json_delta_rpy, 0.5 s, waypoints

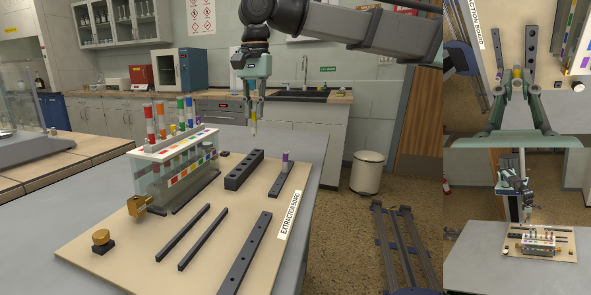R 657 327 1081, 0 0 -100, 100 2 0, 14. Base. Camera 457 888 1193, 44 -84 -32, -89 -45 -3

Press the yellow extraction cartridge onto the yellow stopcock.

{"arm": {"position": {"x": 136.6, "y": 91.9, "z": 73.5}, "rotation": {"roll": 0.1, "pitch": -0.4, "yaw": -0.5}, "grip": 0.00}, "base": {"forward": 0.0, "left": -0.2, "turn_left": 0.0}}
